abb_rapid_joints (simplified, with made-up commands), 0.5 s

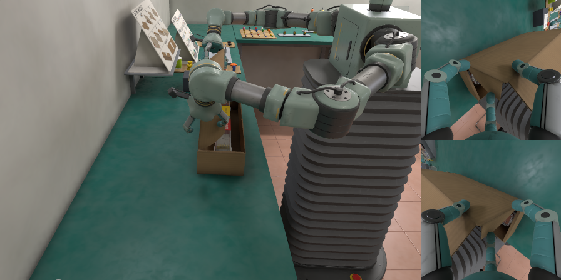R joints 80 53 -77 82 -85 85 -76, 561 -230 996, 6 67 -74, -26 -70 -66, 85, tips 0 -51 146, 43 25 146, -44 25 147. L joints 76 53 -70 79 -89 91 -79, 562 247 997, 6 -67 -74, 26 -71 66, 84, tips 0 51 146, 43 -25 146, -43 -25 147. Torso joints 371. Base. Camera 517 1128 1436, 2 -86 -50, -100 -4 2
T_ROB_R: MoveAbsJ [79.6,53.1,-76.7,81.7,-84.9,84.7,-75.6], v10, fine, tool0;
T_ROB_R: g_MoveTo 84.8;
T_ROB_R: Set_thumb [0.0,-50.5,146.4];
T_ROB_R: Set_index [43.4,25.0,146.4];
T_ROB_R: Set_middle [-43.8,25.2,146.8];
T_ROB_L: MoveAbsJ [76.1,53.1,-70.2,79.3,-89.4,90.7,-79.1], v10, fine, tool0;
T_ROB_L: g_MoveTo 84.5;
T_ROB_L: Set_thumb [0.0,50.6,146.3];
T_ROB_L: Set_index [43.4,-25.0,146.4];
T_ROB_L: Set_middle [-43.1,-25.4,146.7];
Set_torso [371.3];
Set_base [0.0,0.0,0.0];

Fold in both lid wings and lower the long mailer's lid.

T_ROB_R: MoveAbsJ [65.9,63.8,-66.6,99.5,-77.4,63.4,-93.1], v150, fine, tool0;
T_ROB_R: g_MoveTo 84.5;
T_ROB_R: Set_thumb [0.0,-50.7,146.4];
T_ROB_R: Set_index [43.5,25.0,146.6];
T_ROB_R: Set_middle [-42.6,24.0,145.9];
T_ROB_L: MoveAbsJ [61.0,63.5,-59.0,97.2,-80.1,68.9,-96.0], v150, fine, tool0;
T_ROB_L: g_MoveTo 83.8;
T_ROB_L: Set_thumb [0.0,50.6,146.8];
T_ROB_L: Set_index [43.2,-24.6,146.3];
T_ROB_L: Set_middle [-42.3,-23.6,146.7];
